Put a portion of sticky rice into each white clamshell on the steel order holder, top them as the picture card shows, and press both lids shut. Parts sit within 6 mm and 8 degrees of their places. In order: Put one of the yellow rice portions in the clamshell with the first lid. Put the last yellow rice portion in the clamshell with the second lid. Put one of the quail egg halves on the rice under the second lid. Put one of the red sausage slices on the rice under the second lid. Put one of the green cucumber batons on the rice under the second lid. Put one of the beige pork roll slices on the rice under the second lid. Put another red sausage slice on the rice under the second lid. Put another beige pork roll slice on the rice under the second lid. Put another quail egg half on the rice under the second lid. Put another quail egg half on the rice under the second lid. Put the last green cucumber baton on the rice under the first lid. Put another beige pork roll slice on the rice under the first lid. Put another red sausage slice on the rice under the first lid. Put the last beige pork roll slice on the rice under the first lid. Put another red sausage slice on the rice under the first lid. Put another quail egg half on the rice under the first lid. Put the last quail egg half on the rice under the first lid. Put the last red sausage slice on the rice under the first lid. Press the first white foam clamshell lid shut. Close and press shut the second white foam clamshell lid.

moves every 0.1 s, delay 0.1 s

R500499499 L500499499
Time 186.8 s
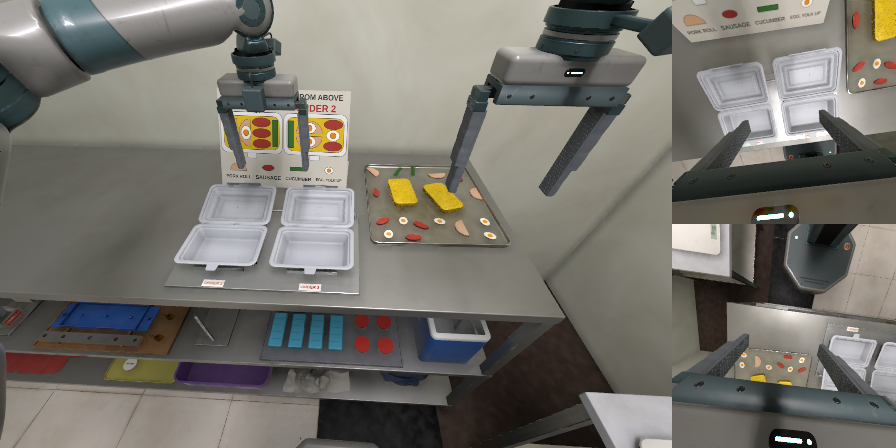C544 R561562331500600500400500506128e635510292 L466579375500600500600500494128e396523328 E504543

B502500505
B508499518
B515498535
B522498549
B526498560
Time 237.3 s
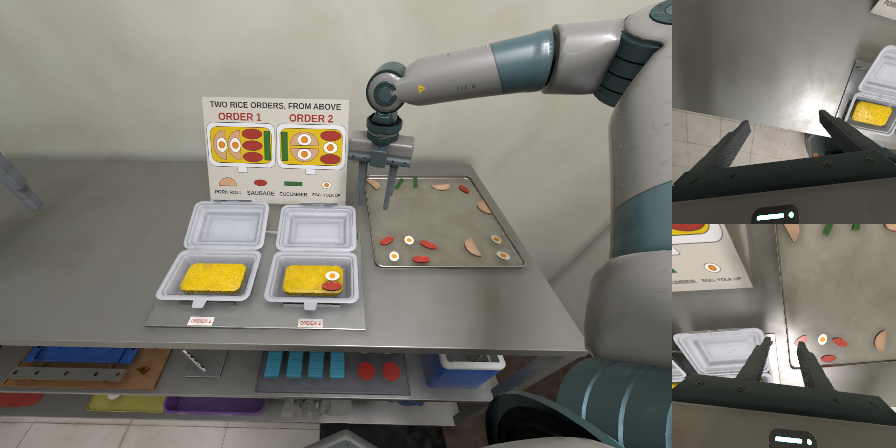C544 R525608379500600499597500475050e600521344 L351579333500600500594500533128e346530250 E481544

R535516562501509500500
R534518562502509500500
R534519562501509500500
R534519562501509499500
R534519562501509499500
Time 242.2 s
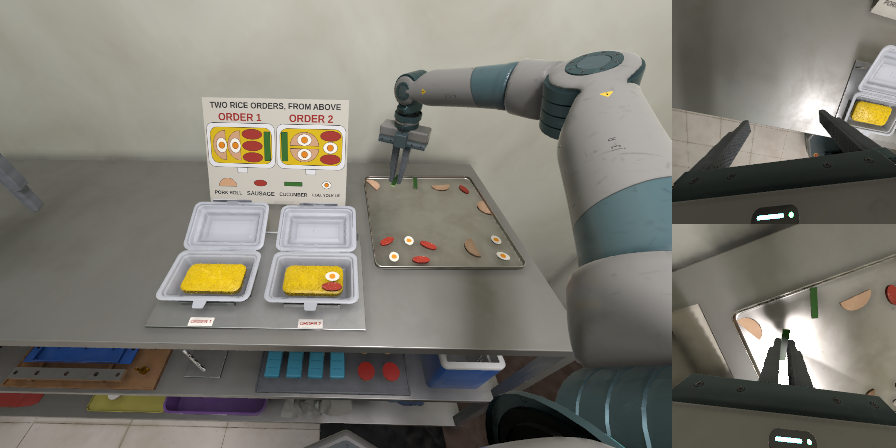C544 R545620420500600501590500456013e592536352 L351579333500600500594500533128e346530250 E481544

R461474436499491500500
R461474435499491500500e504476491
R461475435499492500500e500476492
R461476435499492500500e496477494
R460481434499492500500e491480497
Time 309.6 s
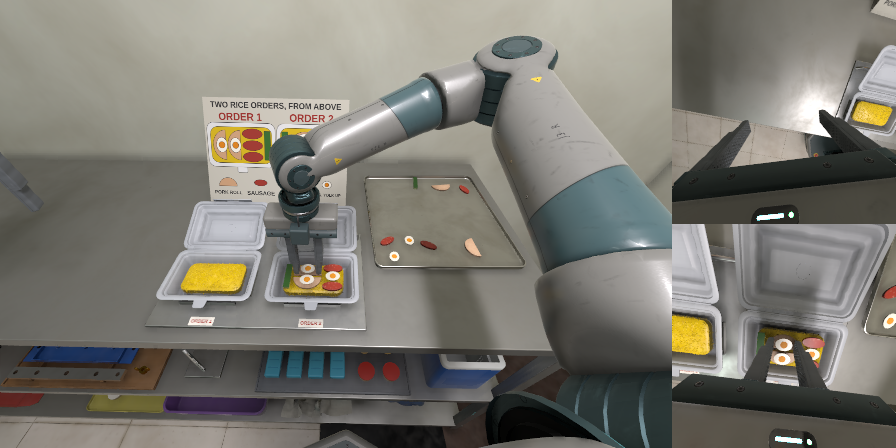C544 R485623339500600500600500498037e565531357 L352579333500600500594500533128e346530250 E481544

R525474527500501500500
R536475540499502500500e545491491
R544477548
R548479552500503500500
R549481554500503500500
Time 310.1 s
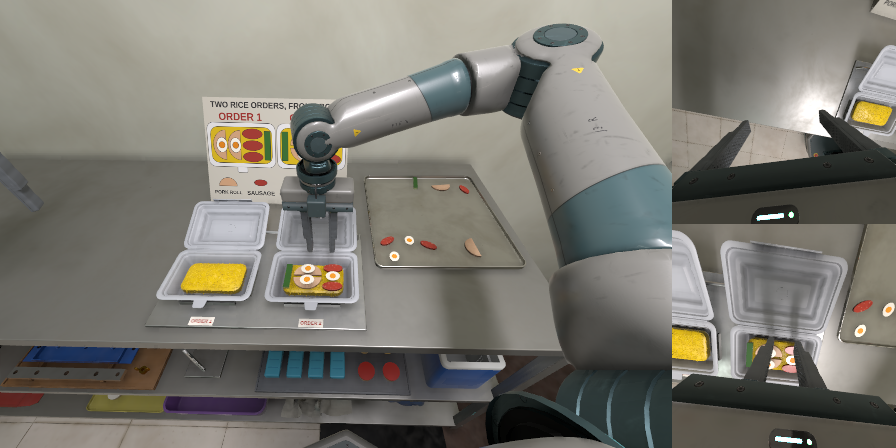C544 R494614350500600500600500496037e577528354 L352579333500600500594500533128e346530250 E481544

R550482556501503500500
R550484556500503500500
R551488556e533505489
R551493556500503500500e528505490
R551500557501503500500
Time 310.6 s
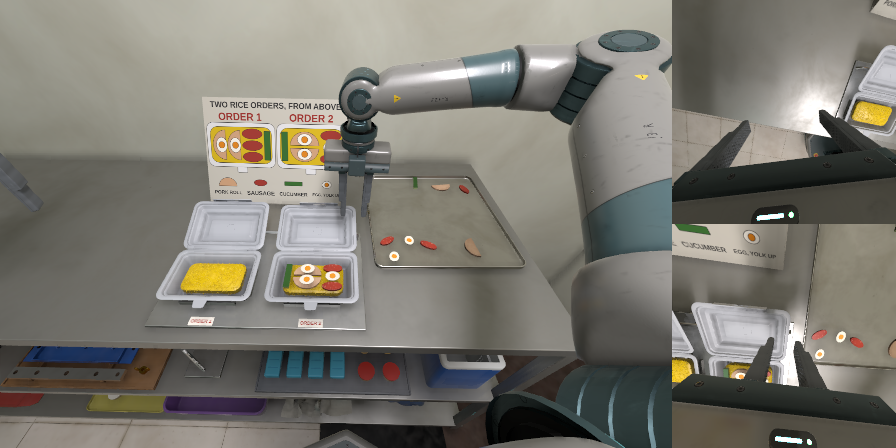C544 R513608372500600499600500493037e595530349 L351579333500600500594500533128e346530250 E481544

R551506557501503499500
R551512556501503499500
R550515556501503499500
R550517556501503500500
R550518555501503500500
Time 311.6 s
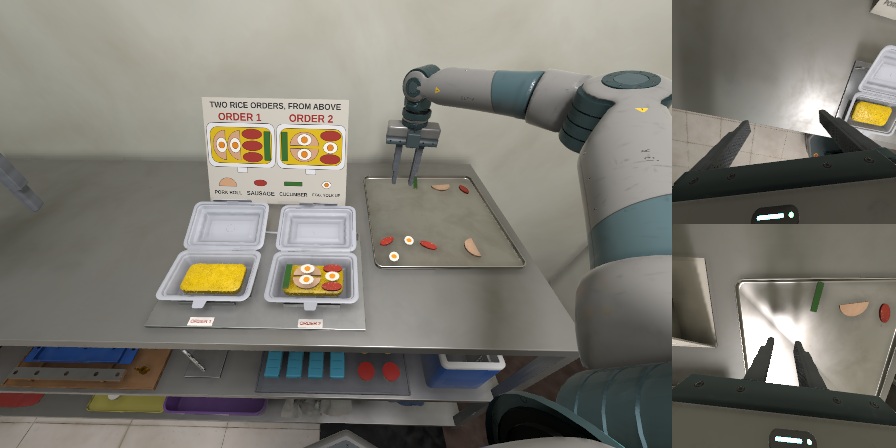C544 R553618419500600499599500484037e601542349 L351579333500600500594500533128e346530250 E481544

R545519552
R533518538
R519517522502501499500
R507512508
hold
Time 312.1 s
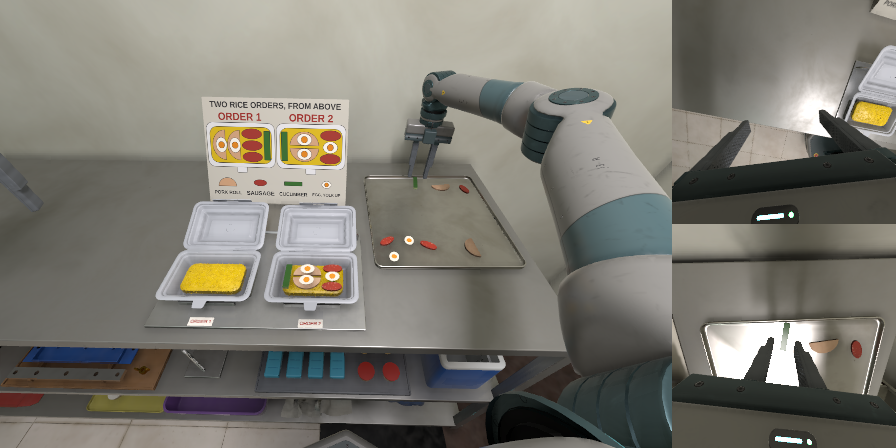C544 R567625434499600499598501482037e592548353 L351579333500600500594500533128e346530250 E481544

hold
R500500499
hold
hold
hold
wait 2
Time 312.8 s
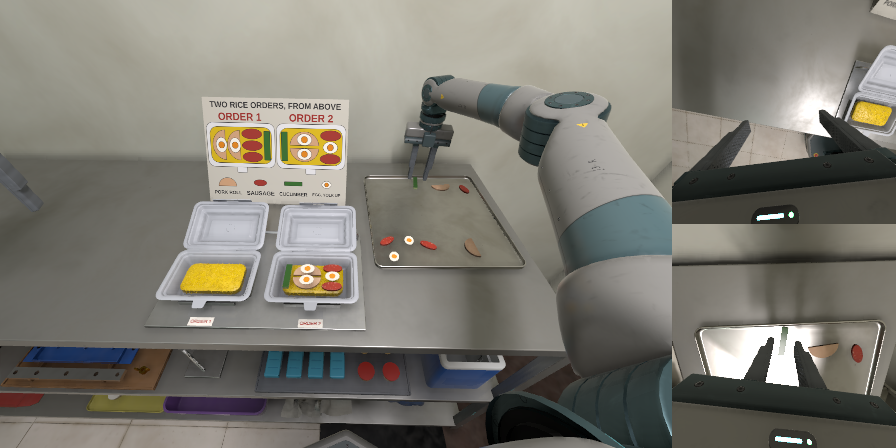C544 R567627435500600500598500482037e592549353 L351579333500600500594500533128e346530250 E481544

R499498499
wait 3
R500499498
hold
hold
R500501499500500500484
R500504499
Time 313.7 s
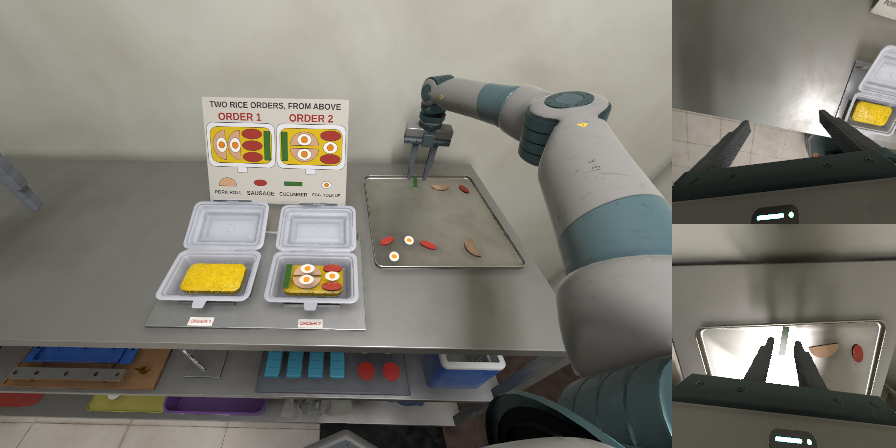C544 R567627435500600500598500482033e592549353 L351579333500600500594500533128e346530250 E481544

R500509498
R500513498
R500513498
R500511498
hold
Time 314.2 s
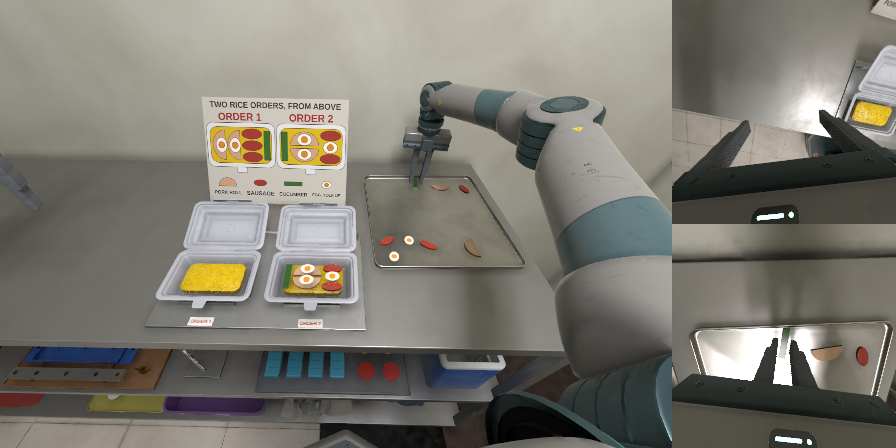C544 R567631435500600500598500482021e592551354 L351579333500600500594500533128e346530250 E481544

hold
hold
hold
R500499499500500500497
hold
hold
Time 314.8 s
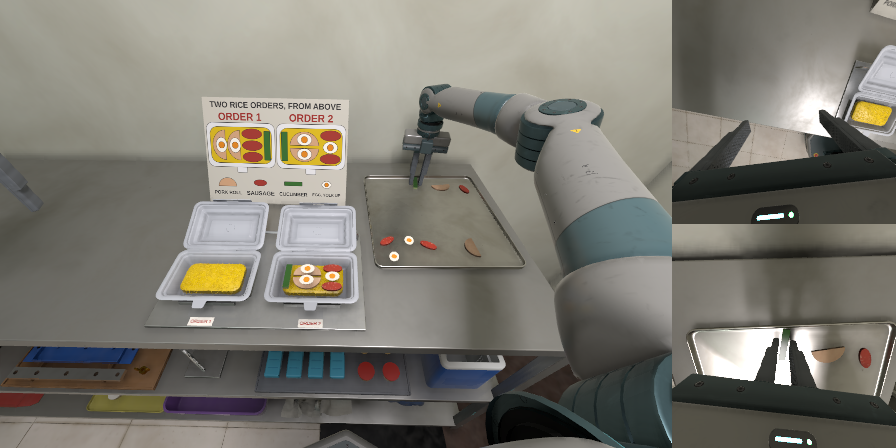C544 R567632435500600500598500482018e591552354 L351579333500600500594500533128e346530250 E481544

R500499498500500500497
hold
R501499498500500500497
hold
hold
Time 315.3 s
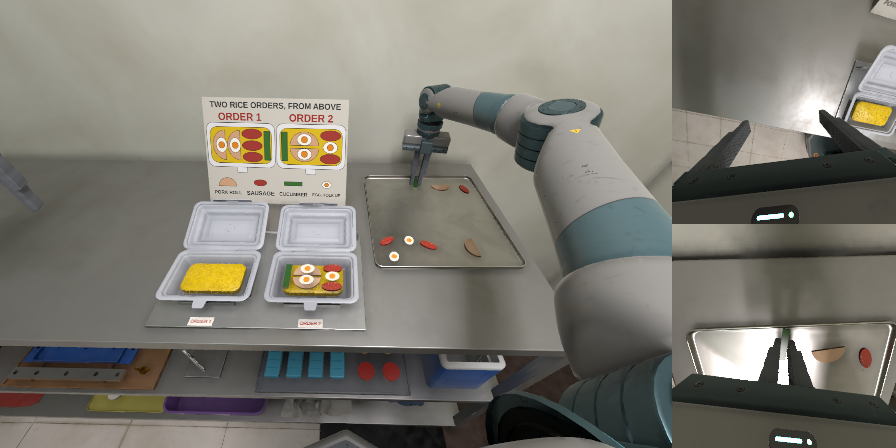C544 R567632435500600500598500482013e591552354 L351579333500600500594500533128e346530250 E481544

R500495499
R500489499
R494480493
R484472483
R472468471500499500500
R461468462500498500500
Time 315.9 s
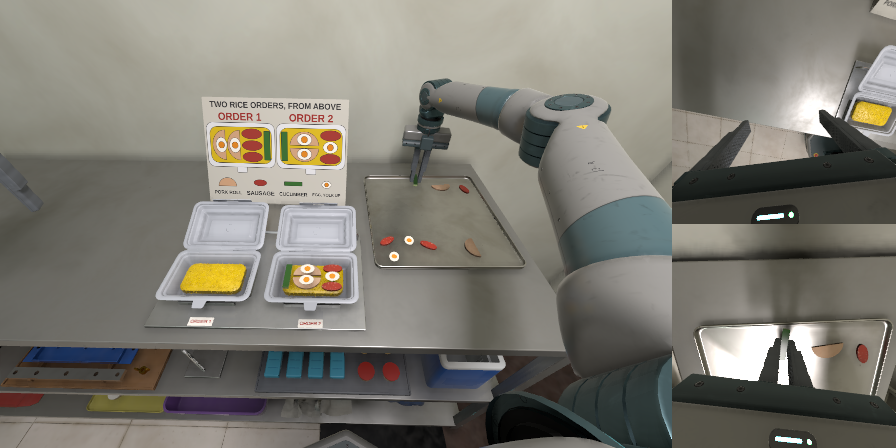C544 R565628433500600500598500482013e593549353 L351579333500600500594500533128e346530250 E481544

R454471455500498500500
R450474451500498500500e509478493
R449475450500498500500
R449475449499498501500
R448476449499497501500
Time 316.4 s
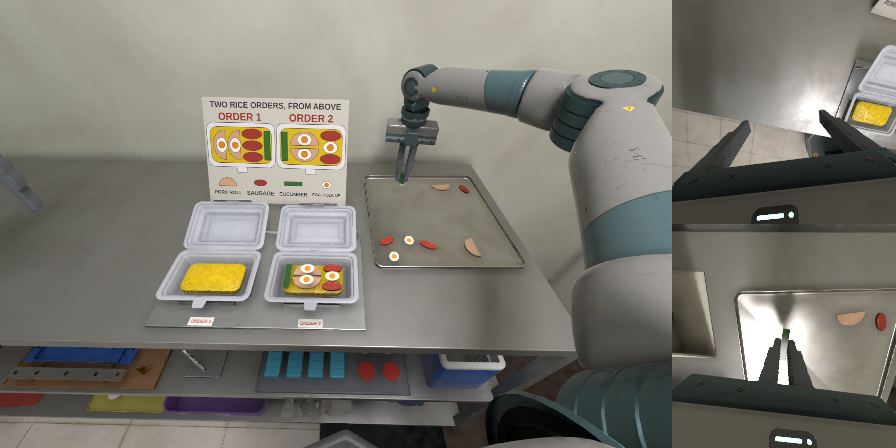C544 R548617418501600501599500484013e600540349 L351579333500600500594500533128e346530250 E481544

R448477449
R447479449499497500500
R447482448
R446485448499498500500e477485506
R447490448499498500500e474486507
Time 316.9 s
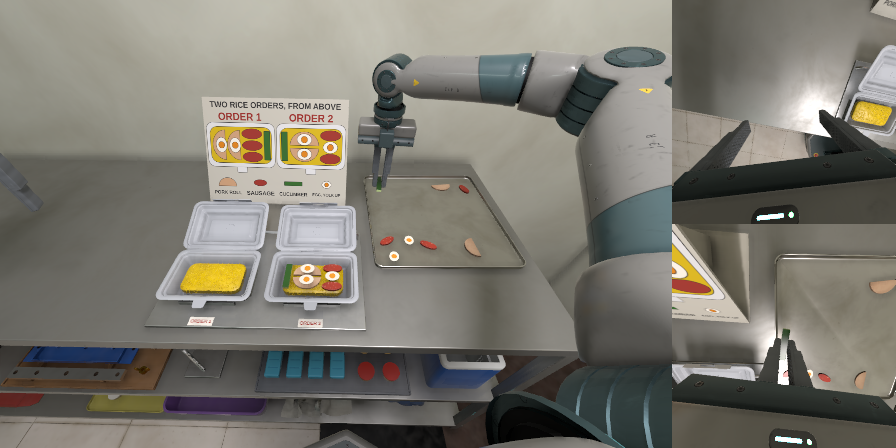C544 R528608398500600501599500488013e598533349 L351579333500600500594500533128e346530250 E481544

R446494448499498501500e470487508
R445497449499497501500
R444500450
R442502452499497500500
R441505454
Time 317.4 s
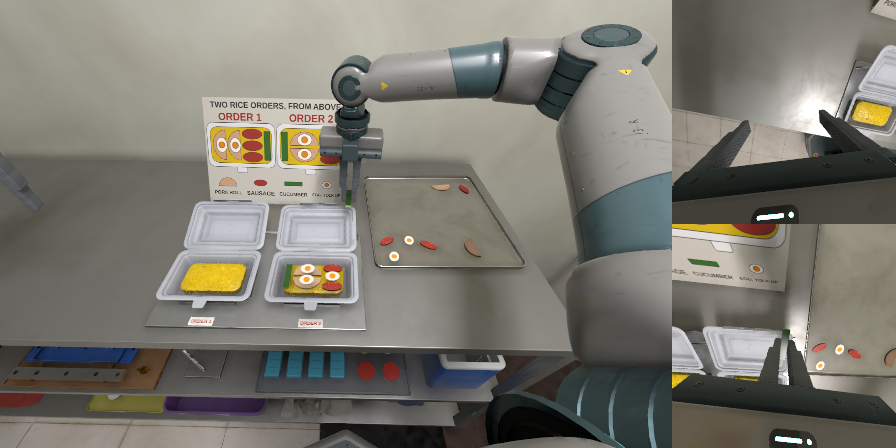C544 R506606378500600501600500491013e587528352 L351579333500600500594500533128e346530250 E481544

R440508456499498500500
R440510456499498501500e443499509
R441511457500498501500e441498506
R441511457500497501500
R441512456
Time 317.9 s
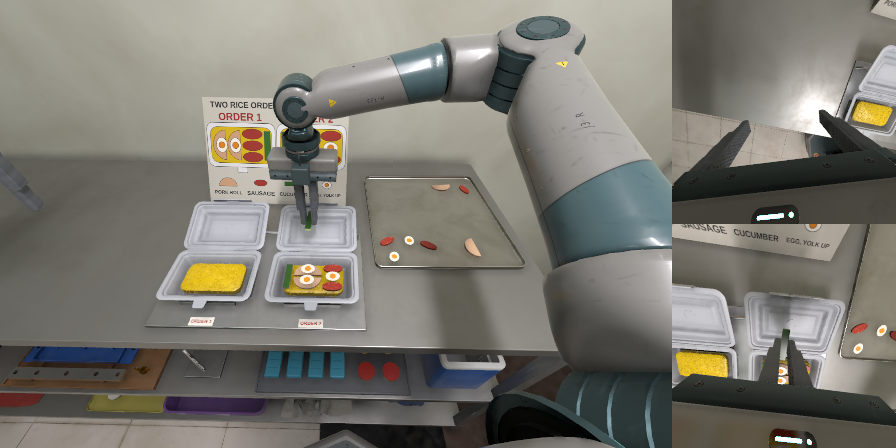C544 R482609361500600500600500493013e566526355 L352579333500600500594500533128e346530250 E481544

R440512457500497501500
R440512457
R441512457500498501500
R441512458500498501500
R452514464
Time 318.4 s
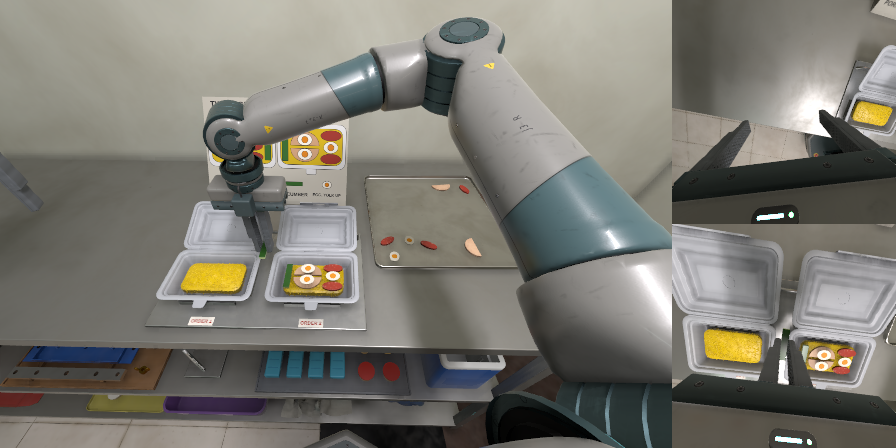C544 R457615343500600500600500497013e536528354 L352579333500600500594500533128e346530250 E481544

R469515476
R486512488
R497507496
hold
hold
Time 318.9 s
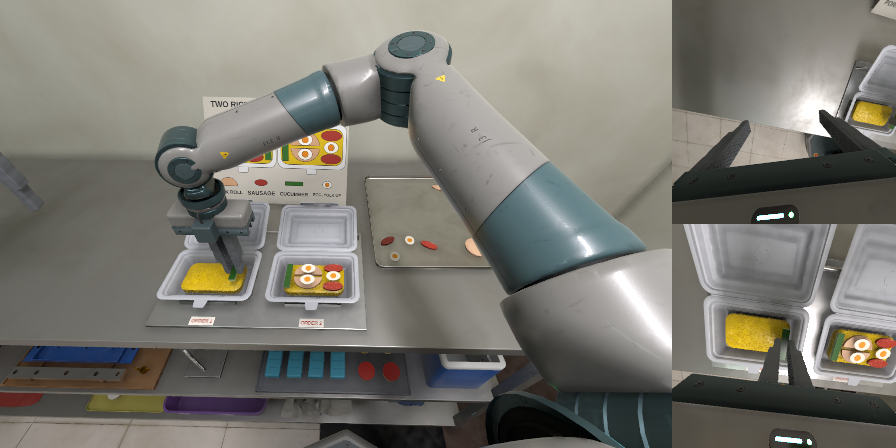C544 R447619336500600500600500498013e527531353 L352579333500600500594500533128e347530250 E481544

hold
hold
hold
hold
R502500500
hold
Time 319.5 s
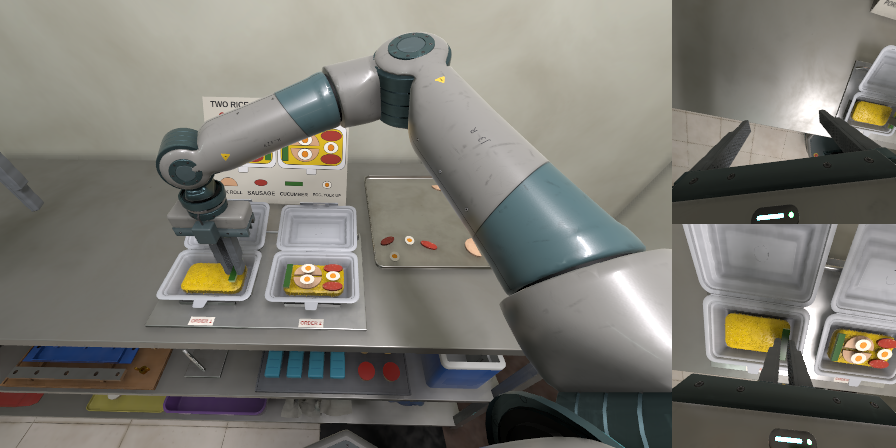C544 R446620336500600500600500498013e527531353 L352579333500600500594500533128e346530250 E481544

hold
R502501500
R502504500500499500500
R501508500
R501512500
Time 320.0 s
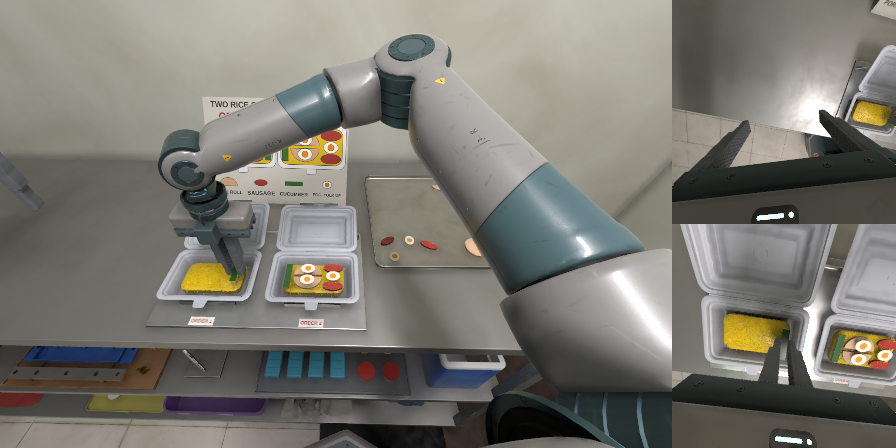C544 R447621336500600500600500499013e527532353 L352579333500600500594500533128e346530250 E481544

R501512500
R501510500
hold
hold
hold
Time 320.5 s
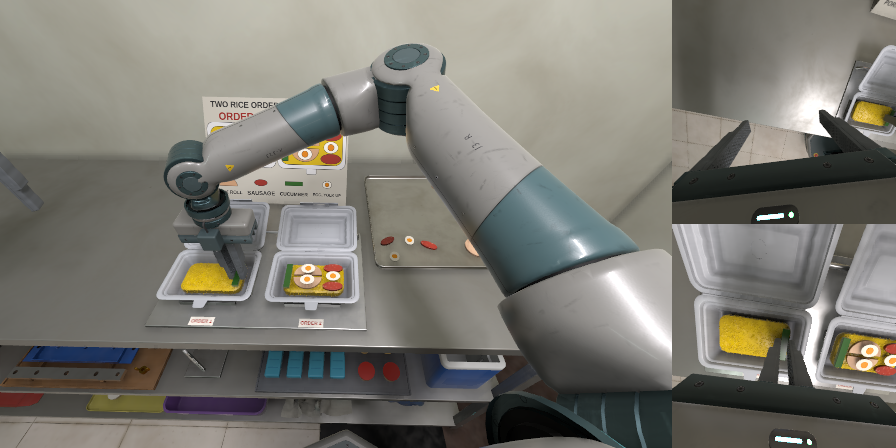C544 R447625336500600500600500499013e527534353 L352579333500600500594500533128e346530250 E481544

R502500499
hold
hold
R501499499500500500506
hold
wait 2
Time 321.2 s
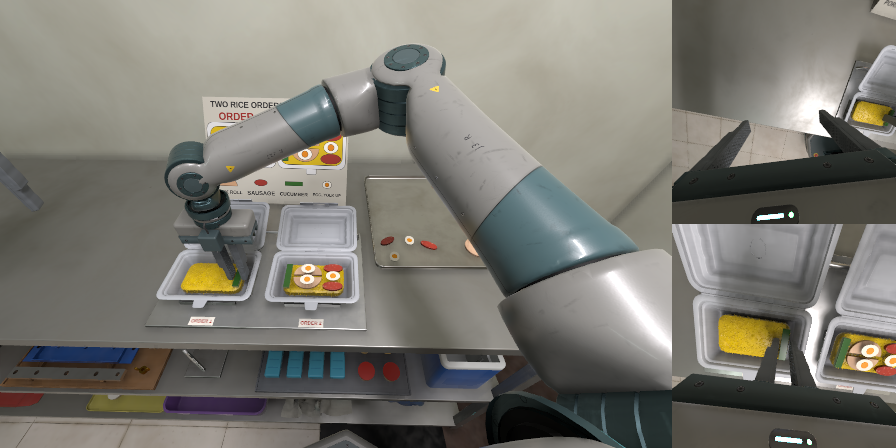C544 R447625336500600500600500499019e527534353 L352579333500600500594500533128e346530250 E481544

R501498500
R502493500
R504486501
R515479508500496500500e515486501
R529474517500491500500e531485504
R543475527500486500500
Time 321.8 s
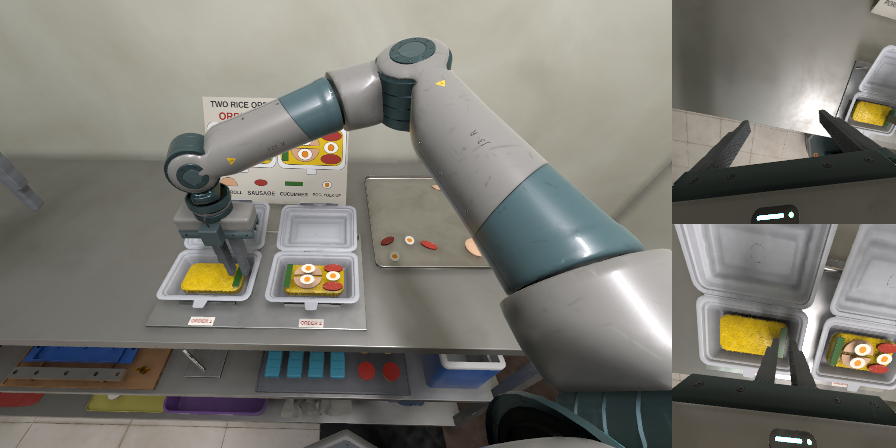C544 R449621337500600500600500501019e528532353 L352579333500600500594500533128e347530250 E481544

R554480533500483500500
R559483537500481500500
R562486539500479500500
R562487539500479500500
R563487539500479500500
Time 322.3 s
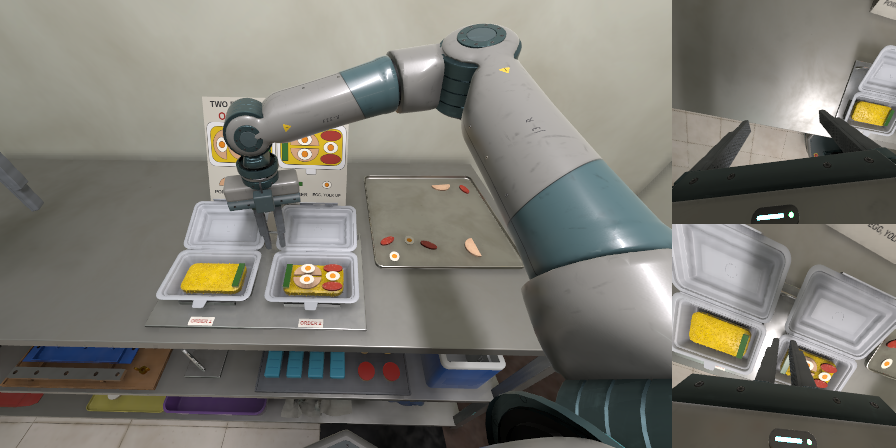C544 R469613351500600500597500525019e550529356 L352579333500600500594500533128e346530250 E481544

R563487539500479500500e560503497
R563487539500479499500e558502494
R563488539500478499500e555503492
R563489539500479499500e554505490
R564491540500479500500e551507489
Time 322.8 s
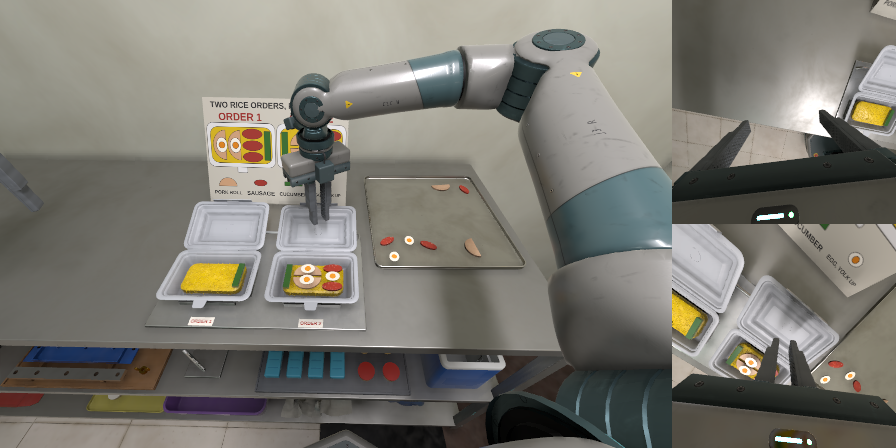C544 R493609367500600500586500552019e575530355 L352579333500600500594500533128e346530250 E481544

R564493540500479500500
R564497539500479500500
R564500539501479499500
R563503539501478499500
R563506540501478499500
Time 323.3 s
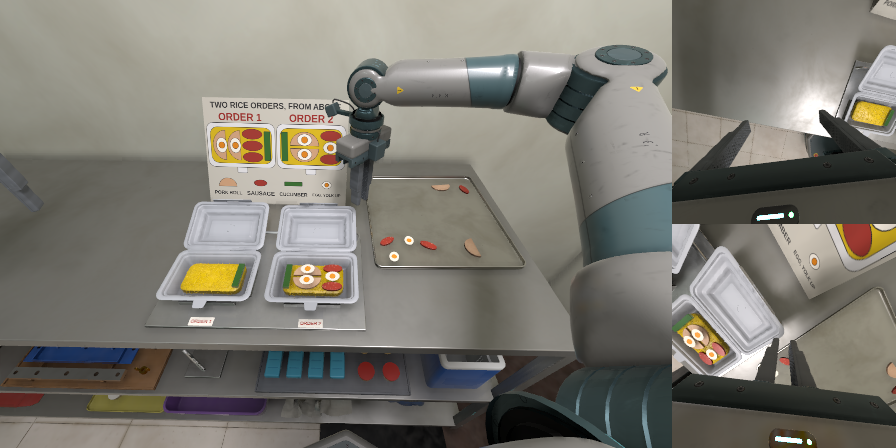C544 R517607383500600500567501574019e595534350 L351579333500600500594500533128e346530250 E481544

R562509539500478500500e530513488
R563512539500479500500
R562514539500479500500
R562515539501479499500
R562515538501479499500
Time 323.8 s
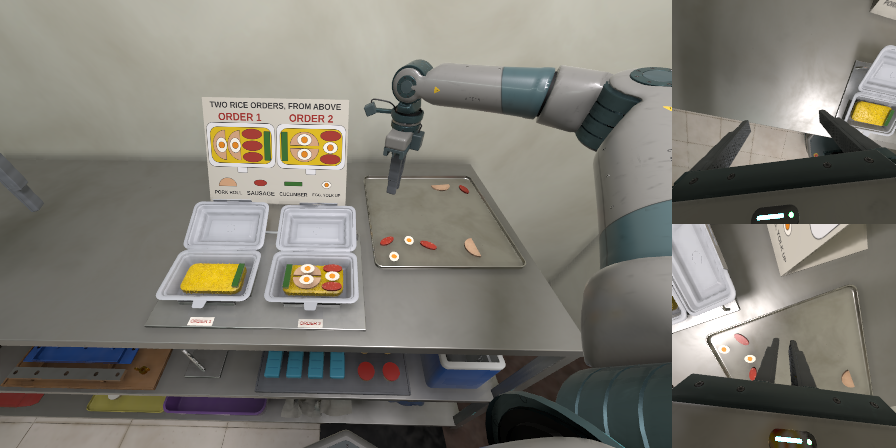C544 R541612399499600499543501590019e607539345 L351579333500600500594500533128e346530250 E481544

R562516538501479500500
R562515538501479500500e507512498
R562516539501478500500e502512501
R562515539501478499500e498511502
R561516539501479499500e492512506
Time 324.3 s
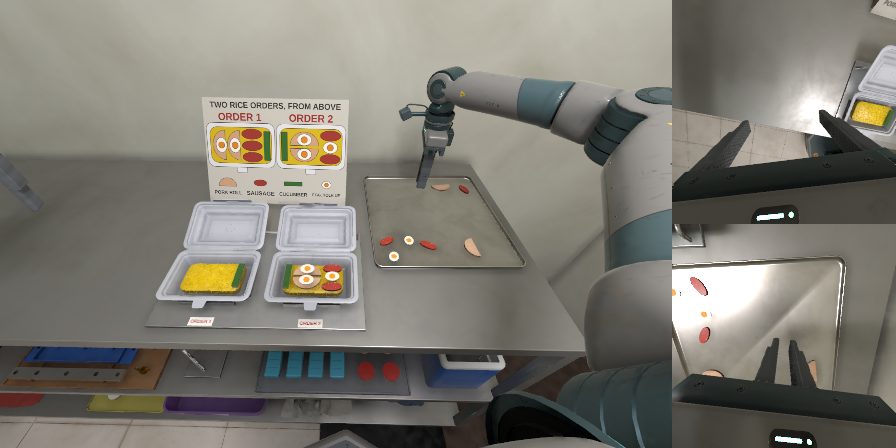C544 R565618414499600499516501599019e612544343 L351579333500600500594500533128e346530250 E481544

R560516538501479499500
R556516536501480500500
R541516525501485500500
R523515514
hold
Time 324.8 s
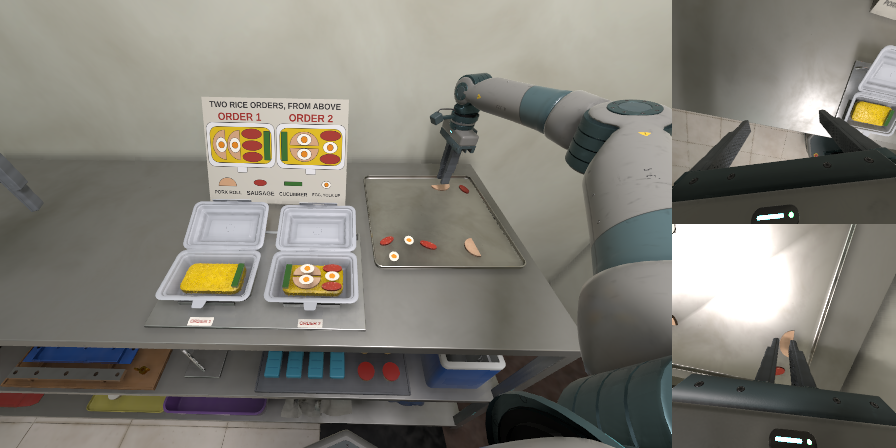C544 R586625428499600499490501600019e609549346 L351579333500600500594500533128e346530250 E481544

R502505501
R500501500501500499500
hold
hold
R500499499
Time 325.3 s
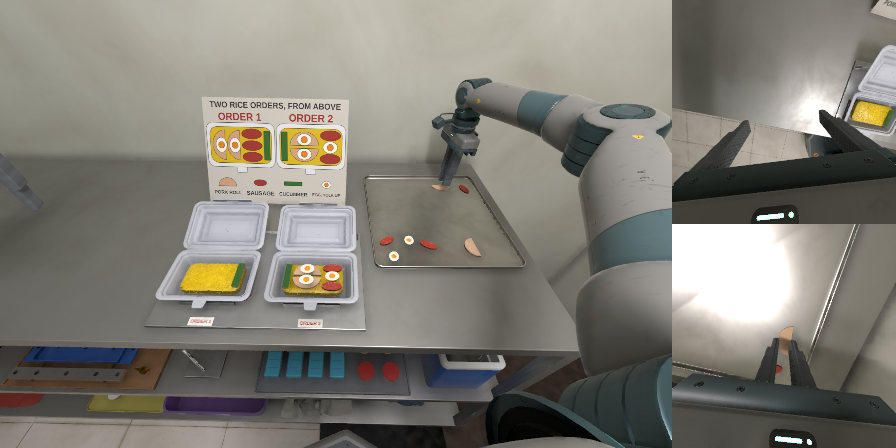C544 R588627429500600500488500599019e608551346 L351579333500600500594500533128e346530250 E481544

hold
hold
R499499498
hold
R499498498
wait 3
R500501499500500500516
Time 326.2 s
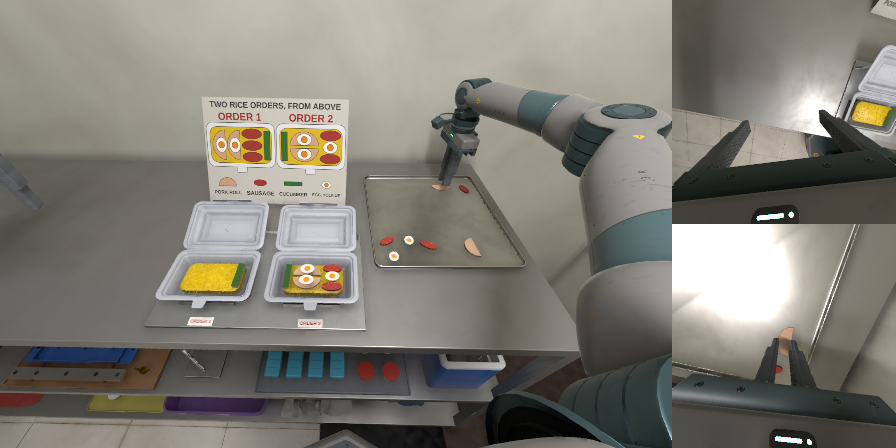C544 R588627429500600500489500599019e608551346 L351579333500600500594500533128e346530250 E481544

R500505499
R500510499500499500500
R500514499
R500513499
R500510499
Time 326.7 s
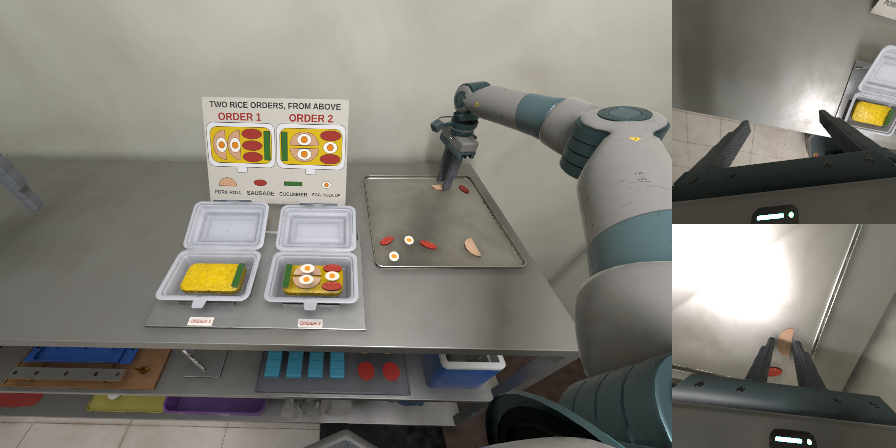C544 R588630429500600500488500599035e608552346 L351579333500600500594500533128e346530250 E481544

R500506499
hold
hold
hold
hold
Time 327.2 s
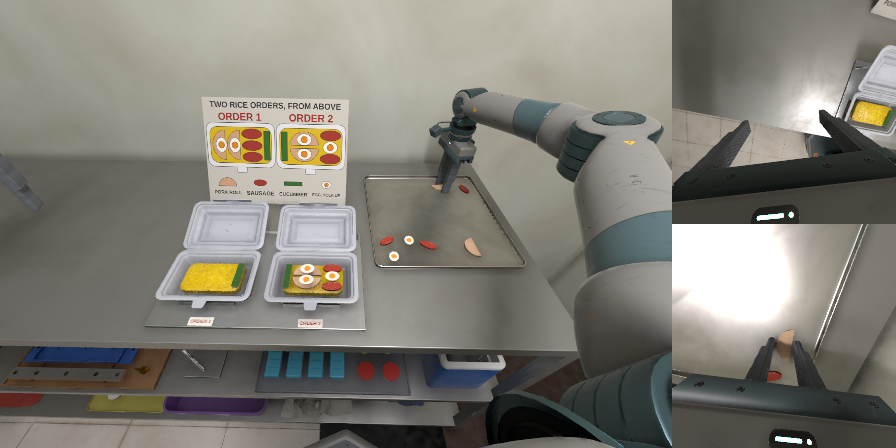C544 R588633429500600500488500599035e608554346 L351579333500600500594500533128e346530250 E481544

R500499499500500500497
R500499498500500500496
hold
R500498498500500500497
R500498499
R500498499501500500497
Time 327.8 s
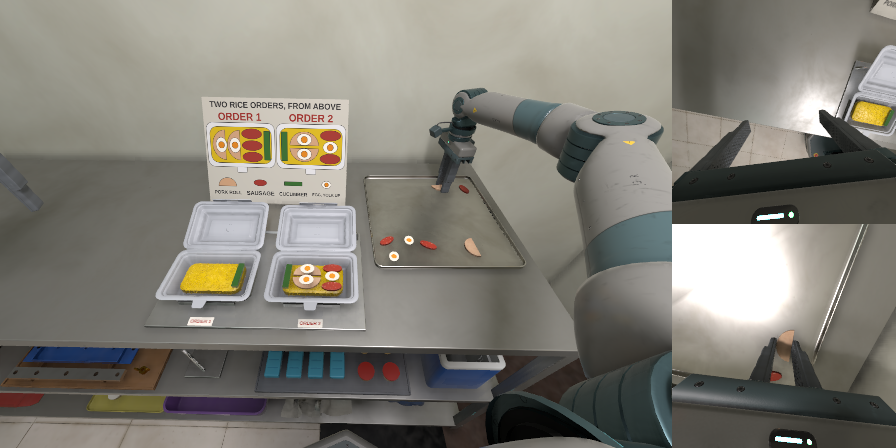C544 R588633429500600500488500599028e608554346 L351579333500600500594500533128e346530250 E481544

hold
hold
R500499499500500500496
R500499499500500500509
R500499499500500500497
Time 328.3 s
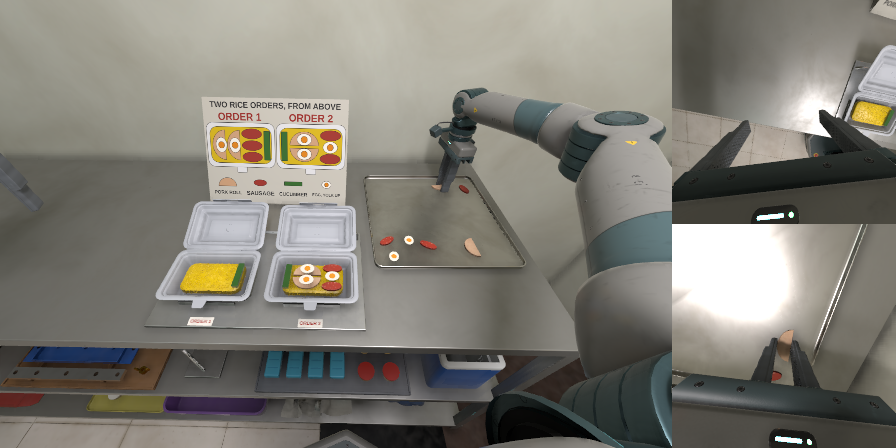C544 R588633429500600500488500599025e608554346 L351579333500600500594500533128e346530250 E481544

R500499499500500500496
R500499499500500500509
hold
R500499498500500500497
R500499498500500500509
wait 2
R500492499
R497484497500501500500
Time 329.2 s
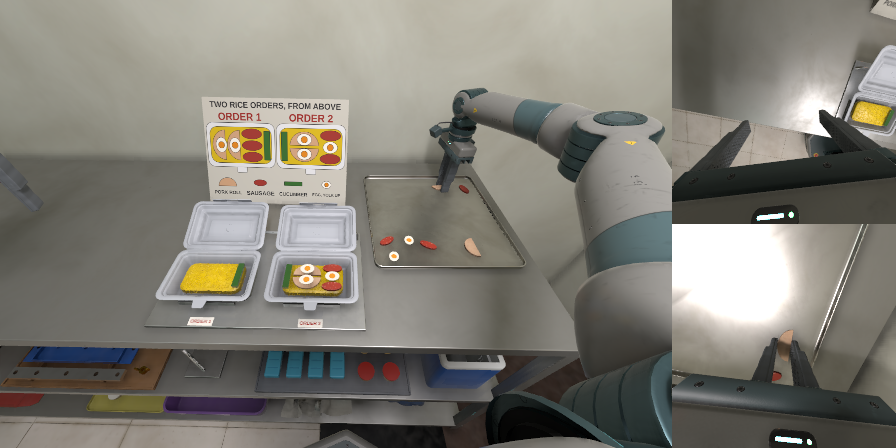C544 R588633429500600500488500599024e608554346 L351579333500600500594500533128e346530250 E481544

R486475491500505500500
R471470482500509500509
R456470473500514500500
R446473467500517500500e504481496
R440477464499519500500
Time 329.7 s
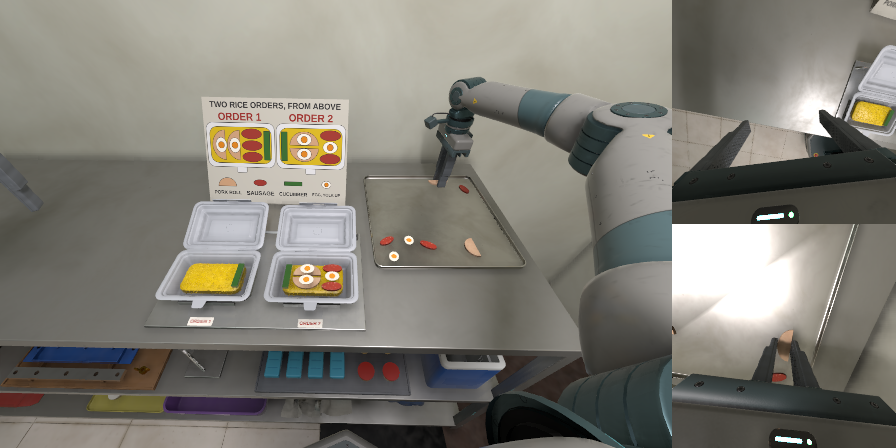C544 R578624424500600501498499600024e611548344 L351579333500600500594500533128e346530250 E481544

R438479462499519501500
R436480461499520501500
R436480461499520501500
R436480461499520501500
R436480461499520500500
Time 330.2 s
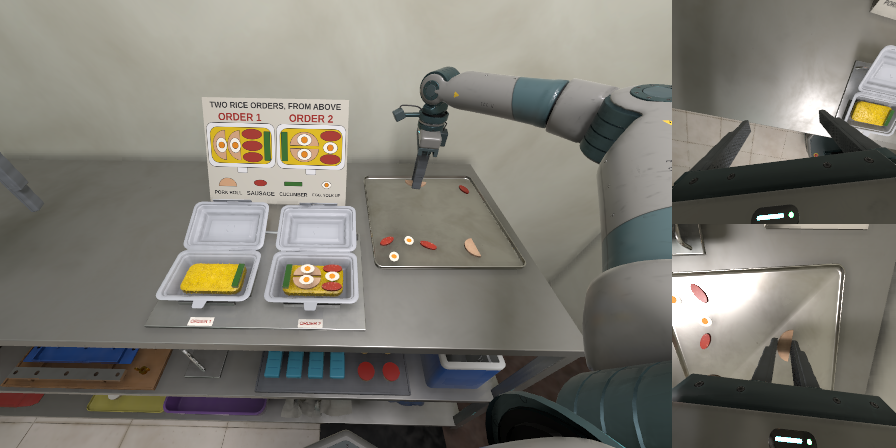C544 R557617411500600501522499598025e610543344 L351579333500600500594500533128e346530250 E481544

R436480461499520500500e475485511
R436481461500520500500e471483512
R436483462500520500500e467483513
R435486461500520501500e465485513
R435490461499520501500
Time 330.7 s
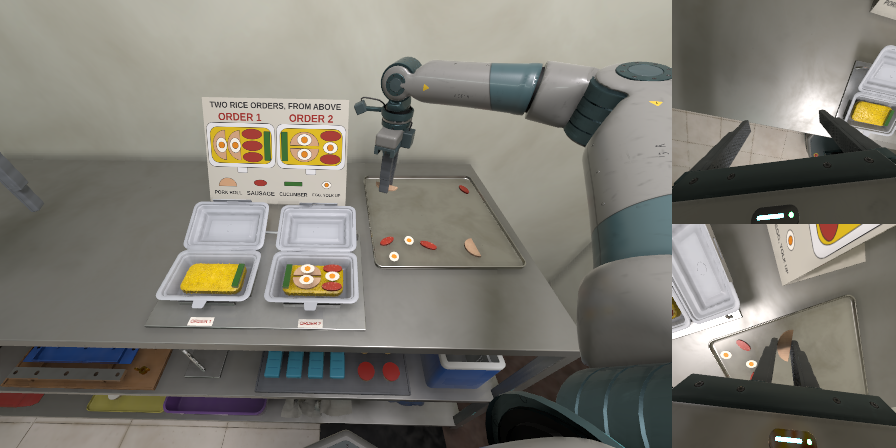C544 R532609396501600501547499588025e602537348 L351579333500600500594500533128e346530250 E481544

R435493461499520501500
R435496461499520501500
R435498461500520500500
R435500460500520500500e448490512
R435502460500520500500e444492511
